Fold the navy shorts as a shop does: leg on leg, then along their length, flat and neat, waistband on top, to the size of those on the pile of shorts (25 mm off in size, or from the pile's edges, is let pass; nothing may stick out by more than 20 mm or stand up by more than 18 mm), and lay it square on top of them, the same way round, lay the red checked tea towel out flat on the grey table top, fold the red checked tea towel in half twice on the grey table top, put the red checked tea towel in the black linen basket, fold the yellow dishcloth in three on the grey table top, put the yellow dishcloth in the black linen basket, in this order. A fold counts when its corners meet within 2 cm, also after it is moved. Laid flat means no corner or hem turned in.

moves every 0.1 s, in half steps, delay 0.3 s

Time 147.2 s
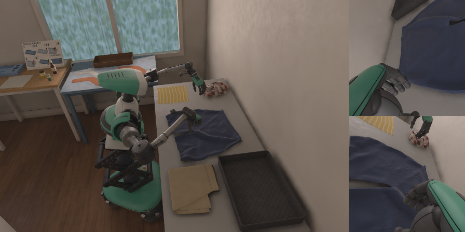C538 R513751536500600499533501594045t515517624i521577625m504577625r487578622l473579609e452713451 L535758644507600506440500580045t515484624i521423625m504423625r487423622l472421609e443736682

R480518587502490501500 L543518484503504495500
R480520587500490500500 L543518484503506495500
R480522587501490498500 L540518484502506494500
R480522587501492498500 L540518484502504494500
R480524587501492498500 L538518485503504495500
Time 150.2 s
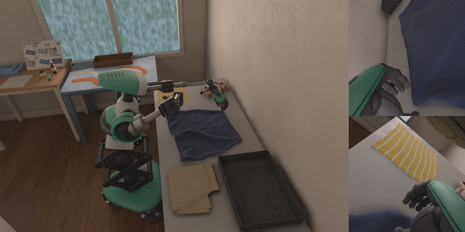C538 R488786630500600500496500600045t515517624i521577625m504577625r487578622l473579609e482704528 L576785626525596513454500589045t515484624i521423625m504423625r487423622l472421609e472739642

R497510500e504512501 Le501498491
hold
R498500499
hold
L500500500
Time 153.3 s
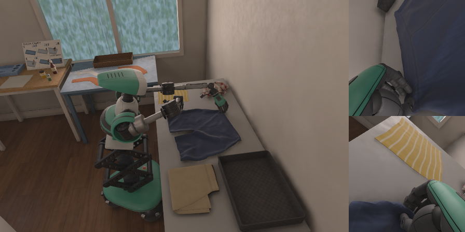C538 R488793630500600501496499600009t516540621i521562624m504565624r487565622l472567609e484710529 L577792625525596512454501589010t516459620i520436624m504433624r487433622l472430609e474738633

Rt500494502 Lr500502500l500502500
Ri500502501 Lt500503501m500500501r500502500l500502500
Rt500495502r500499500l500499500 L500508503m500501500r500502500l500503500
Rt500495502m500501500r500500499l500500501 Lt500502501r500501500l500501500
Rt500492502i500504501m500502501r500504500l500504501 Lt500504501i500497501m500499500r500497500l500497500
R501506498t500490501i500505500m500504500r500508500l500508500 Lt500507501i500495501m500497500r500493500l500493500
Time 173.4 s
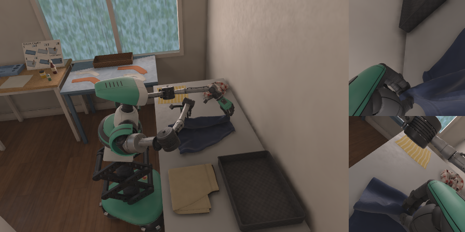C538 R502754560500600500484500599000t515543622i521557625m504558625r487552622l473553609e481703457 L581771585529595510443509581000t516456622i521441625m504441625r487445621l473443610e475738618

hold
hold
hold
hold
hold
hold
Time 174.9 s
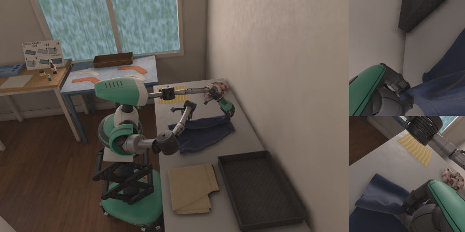C538 R504756554500600500483500598000t515543622i521557625m504558625r487552622l473553609e480705454 L582772583530595511443509582000t516456622i521441625m504441625r487445621l473443610e475739617

R517532455 L504516488504500498500
R517534458500496500500 L505518486504500498500
R516540460500494500500 L505520486503502495500
R514542463500494500500 L504522488503502495500
R513544465498494499500 L504520491
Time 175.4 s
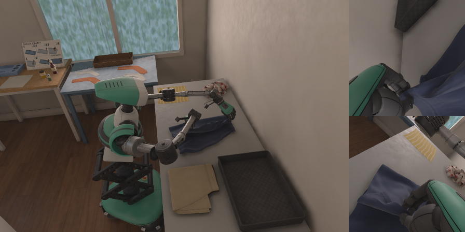C538 R509765540500600500478500598000t515543622i521557625m504558625r487552622l473553609e478713444 L584777579533593514444507582000t516456622i521441625m504441625r487445621l473443610e476741614

R512546469 L504520491504500498500
R512548472500496500500 L504522491
R510550475499494502500 L501524491502502497500
R509550477 L502524494
R507540483500496500500 L502518497501500498500
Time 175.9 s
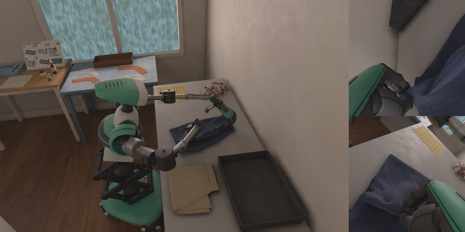C538 R513778531500600500473500596000t515543622i521557625m504558625r487552622l473553609e477719440 L585783576535592517444506583000t516456622i521441625m504441625r487445621l473443610e476743611

R505528489 L502512497503500500500
R502514494 L500506497
hold
hold
hold
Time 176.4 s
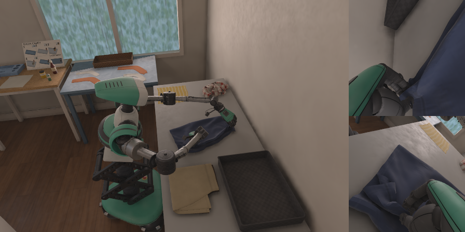C538 R515787527500600500470500595000t515543622i521557625m504558625r487552622l473553609e477724439 L586787575537591518445505583000t516456622i521441625m504441625r487445621l473443610e476745609

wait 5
R500500500
hold
R501500496
R502500490
R505502486
R506502485
R504500488
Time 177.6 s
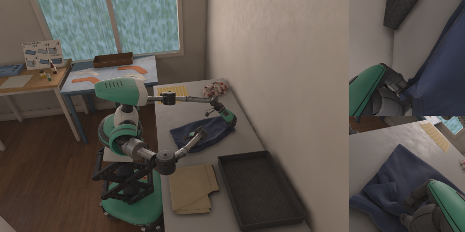C538 R515788527500600500470500595000t515543622i521557625m504558625r487552622l473553609e477724439 L586788576536591518445505583000t516456622i521441625m504441625r487445621l473443610e476745610

hold
hold
hold
R500500500t503520491i499486495m501493497r500501500l500502500 Lt500497499i500505498m500501499r500499500l499499500
Rt501505497i499497498m500500499r500508500l499508500 Lt499507501i500498499m500495500r500492501l499493500
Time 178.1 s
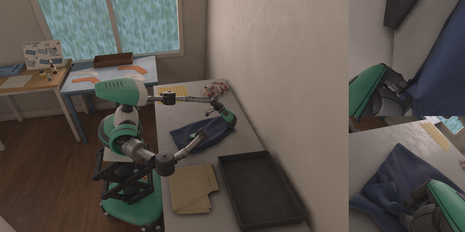C538 R516788524500600500470500595000t515543622i521557625m504558625r487552622l473553609e476724438 L586787575537591518445505583000t516456622i521441625m504442625r487445621l473443610e476745610

Rt500488501i500508500m500508500r500512500l499514500 Lt499517502i500491500m500489500r500486500l500487500
Rt500482502i500512500m500511500r500515500l499514500 Lt499520503i500488501m500488501r500489500l500490500
Rt500480502i500513500m500511500l501510500 Lr500491500l501492500
Rt499490501i500506500m500505500r500506500l501506500 Lr500495500l500494500
hold
Rt500501500
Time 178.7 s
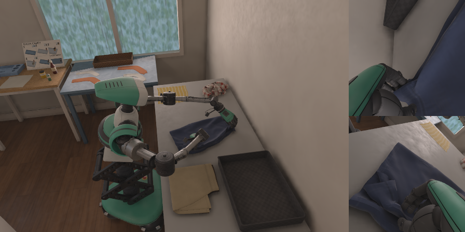C538 R516788524500600500470500595022t515530624i521566625m504567625r487566622l471568610e476724438 L586788575536591518445505583027t515473624i521431625m504430625r487432622l472431610e476745610

Ri500499500
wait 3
R501494488t500497500i500503500m500503500r500503499l500503500 L501494488t500503500i500497500m500497500r500497500l500497500
R503488475 L503486478
R501476464501502498500r500503500e477490477 L500470473
R499466460500504500500e472486473 L493456478
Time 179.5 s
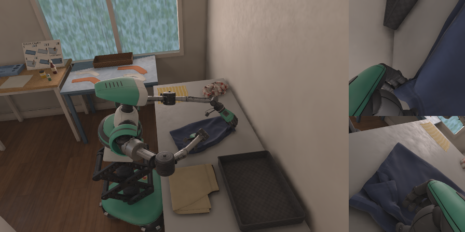C538 R516788523500600500470500595031t515524624i521570625m504570625r487570622l472572610e475724437 L586787575536591518445505583035t515478625i521428626m504428625r487428622l472425610e476745609

R494460467500506500500e476488478 L483446486
R489462478500506500500t500498500i500502500m500502500r500502500l500502500 L476446493t500502500i500499500m500499500r500499500l500499500
R489468488500506500500 L468446500498498503500t500503500i500497500m500497500r500497500l500497500
R489474495500506500500 L464448502494496508500e493478537
R488476499500506500500 L463450508494494513500
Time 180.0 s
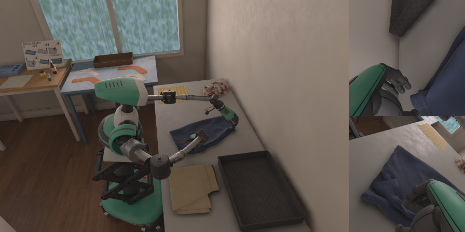C538 R516780515501600500474500596036t515521624i521572625m504573625r487573622l472575610e470722432 L584778570537591518445505584039t515480625i521426626m504426625r487425622l472423610e477742609

R488478499500506500500 L461452514494494513500
R491482499 L461456521494494513500
R492484501499504502500 L462460527495494511500
R492486501499504502500 L461464531495494511500
R493486500500504500500 L460468533495494511500
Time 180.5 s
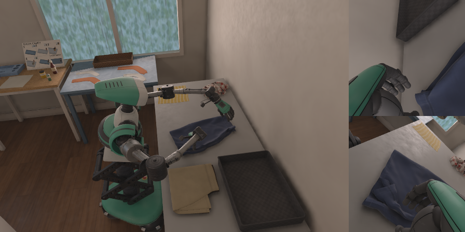C538 R513773514501600500479500598040t515520624i521574625m504574625r487575622l472576610e466721429 L573763572528595515441504581045t515483625i521423626m504423625r487423622l472420610e474736621

R493488500500504500500 L459470537495496511500
R492490501500504500500 L460472540495496511500
R493492503500504500500 L460476543495496511500
R494494501500504500500 L460480543496496509500
R494494501500504500500 L462484544494496508500
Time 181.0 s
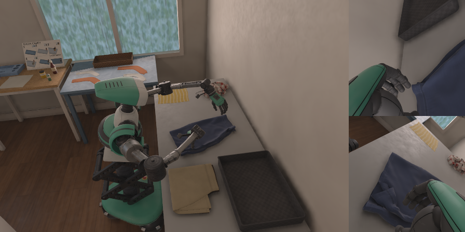C538 R511770514500600500483500598040t515520624i521574625m504574625r487575622l472576610e464720427 L562755581518598511437503578045t515483625i521423626m504423625r487423622l472420610e469735631

R495496504 L460486546496496509500
R495496504500502500500 L459488547496496509500e471496538
R495498504500504500500 L462492547496496509500e469496537
R496498502 L468494539497496508500
R499498502 L479496527
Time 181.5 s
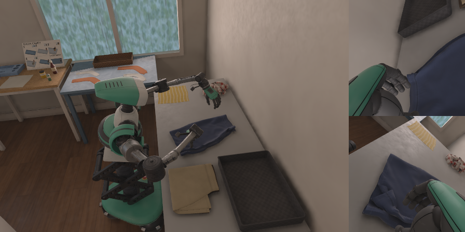C538 R510769515500600500486500599040t515520624i521574625m504574625r487575622l472576610e464720427 L551751593510599508434501575045t515483625i521423626m504423625r487423622l472420610e461734641

L489498512499500502500
L497500505499500502500
hold
hold
hold
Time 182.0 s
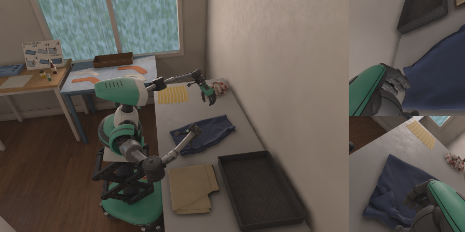C538 R510769515500600500487500599040t515520624i521574625m504574625r487575622l472576610e463720427 L545750599507600506433500574045t515483625i521423626m504423625r487423622l472420610e457735646

hold
R492502511t500498500i500501500m500501500r500501500l500502500
R487506525
R481512538
R477520547500502500500
R474528548e521494519
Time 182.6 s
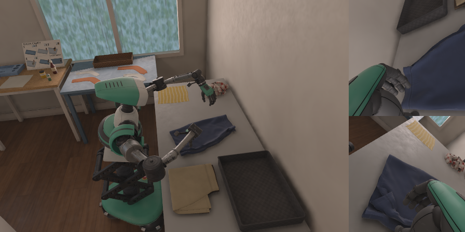C538 R509769517500600500487500599041t515519624i521574625m504575625r487575622l472577610e464719427 L545750599507600506433500574045t515483625i521423626m504423625r487423622l472420610e457735646

R473536545e519492518
R478542538497500500500
R483546532493500500500
R487542522493500500500
R492532514496500499500
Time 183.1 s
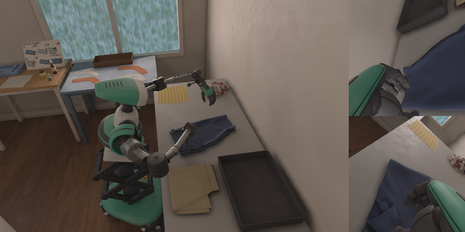C538 R502776528500600500488500599042t515518624i521575625m504575625r487576622l472578610e468718431 L545750599507600506433500574045t515483625i521423626m504423625r487423622l472420610e457734646

R497518505498500499500
hold
hold
hold
hold
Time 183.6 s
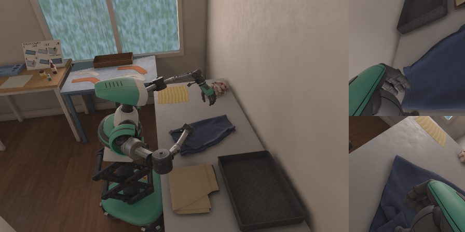C538 R500785532500600495487505599042t515518624i521575625m504575625r487576622l472578610e473718436 L545750599507600506433500574045t515483625i521423626m504423625r487423622l472420610e457734646

hold
R500498500
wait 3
R500500500
R500502500
R500506500
R500510500
R500510500
R500510500
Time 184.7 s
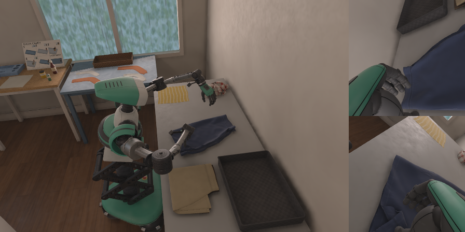C538 R500785532500600495487505599042t515518624i521575625m504575625r487576622l472578610e473718436 L545750599507600506433500574045t515483625i521423626m504423625r487423622l472420610e457734646

R500512500
R498512499
R498510499
R500508500
R500504500
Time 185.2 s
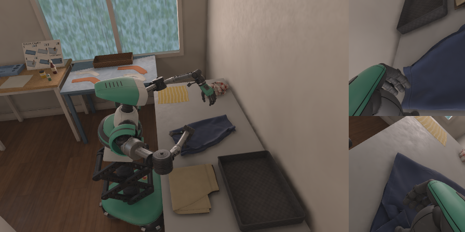C538 R500788532500600495487505599042t515518624i521575625m504575625r487576622l472578610e474719436 L545750599507600506433500574045t515483625i521423626m504423625r487423622l472420610e457734646

hold
hold
R500500500t501501500r500495500l500496500
R500502500t501512498i500494499m500497499r500494500l500494500
Rt502523495i500489498m500494499
Rt502529492i500485497m500492498l500497500
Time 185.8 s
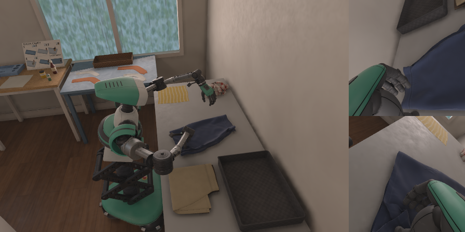C538 R500789532500600495487505599042t515518624i521575625m504575625r487576622l472578610e474720436 L545750599507600506433500574045t515483625i521423626m504423625r487423622l472420610e457734646

Rt502522493i500488497m500492498r500497500l500496500
Rt501514496i499490498m500492499r500495500l500494500
Ri499493499m500493500r500494500l500494500
Rt501508497i500491498m500494499r500494500l500495500
Rt501510496i500489497m500495499r500494500l500495500
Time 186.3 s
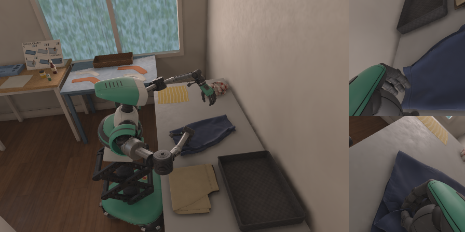C538 R500790532500600495487505599002t517546617i521561622m504566623r487569622l472570610e474720436 L545750599507600506433500574045t515483625i521423626m504423625r487423622l472420610e457734646

Ri500489497m500495499r500495500l501495500
Rt501511495i499488496
Rt501512495i499487496m501494499r500497500l500497500
Rt501513494
Rt501514494i500486495m500494498r500498500l500498500
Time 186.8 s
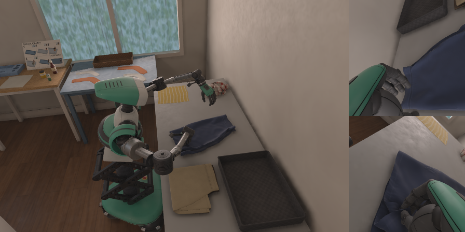C538 R500790532500600495487505599000t517546619i521560624m504560624r487559622l472562610e474720436 L545750599507600506433500574045t515483625i521423626m504423625r487423622l472420610e457734646

Rm500494498r500498500l500498500
Ri499485495
Rt501515493m501493498r500498500l500498500
hold
Rt502516492i500484494m500493497r500498500l500498500
Rt502517492m500493497
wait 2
R500492497i498483494m500492497r500499500l500499500
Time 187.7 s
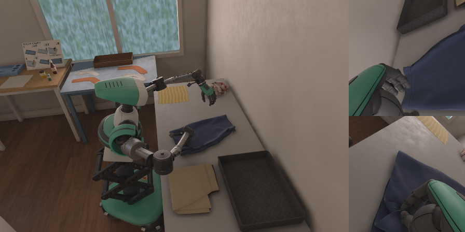C538 R500790532500600495487505599000t517546620i521559625m504558625r487554622l472556610e474720436 L545750599507600506433500574045t515483625i521423626m504423625r487423622l472420610e457734646

R500484493503498500500t501517492
R499476487504494501500
R497474480504492501500t502519491i499482493m501492496r500499500l500499500
R498476474507492500500
R498482469509492501500
R497488466508490503500r500499500
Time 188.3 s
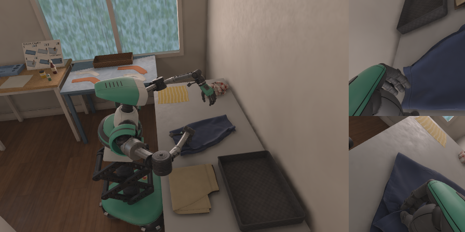C538 R500786530500600497485503599000t517546621i520559626m503557625r487553622l472555610e471720433 L545750599507600506433500574045t515483625i521423626m504423625r487423622l472420610e457734646

R495492465506490502500
R495498465506492502500
R497504466506492502500
R499512467504492501500
R498518472503492502500
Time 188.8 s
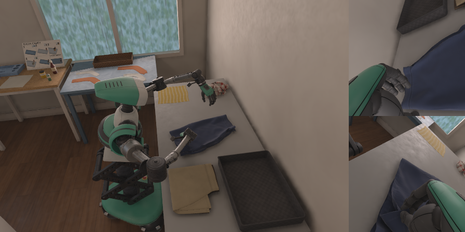C538 R499783522500600504477496597000t517546621i520560626m504557625r487551622l472554610e464724426 L545750599507600506433500574045t515483625i521423626m504423625r487423622l472420610e457734646

R498518479503494502500
R498514486
R499508492
hold
R500500500
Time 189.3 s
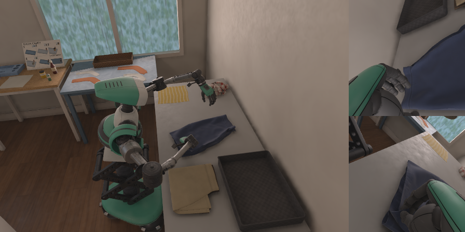C538 R499786515498600508471492595000t517546621i520560626m504557625r487551622l472554610e461727424 L545750599507600506433500574045t515483625i521423626m504423625r487423622l472420610e457734646

hold
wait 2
R500504500
R498508499t501512495i500486495m500494498r500502500l500501500
R498508499t499495501i501497498m500503499r500510500l500505500
Rt498483503i501505499m500507500r501509499l499512500
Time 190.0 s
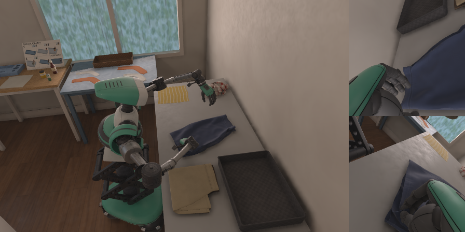C538 R499787514498600508471492595000t517546621i520560626m504557625r487551622l472554610e460727423 L545750599507600506433500574045t515483625i521423626m504423625r487423622l472420610e457734646

Rt498481503i501506499m501508500r500511500l500511500
Rt499485503i500507501r500507500l501508499
Rt500494501m500502500
Rt500499500
Rl500501500
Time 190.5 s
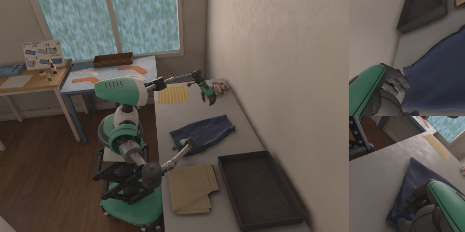C538 R499789514498600508471492595019t515531624i521564625m504565625r487563621l472565610e460728423 L545750599507600506433500574045t515483625i521423626m504423625r487423622l472420610e457734646

Rt500501500i500499500
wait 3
R500498490t500496500i500504500m500504500r500504500l500504500 L492500504498496503500
R502494480t500498500i500503500m500502500r500503500l500503500 L484502508493490507500t500502500i500498500m500499500r500498500l500499499
R505484472500504500500t500493500i500507500m500507500r500507500l500507500 L471506516491484509500t500503500m500498500l500498499
R509474467498510499500t500489500i500511500m500511500r500511500l500509500 L460510526491480509500i500498500r500498500
R512460469497518500500t500489500r500510500l500508500 L453514533494478505500
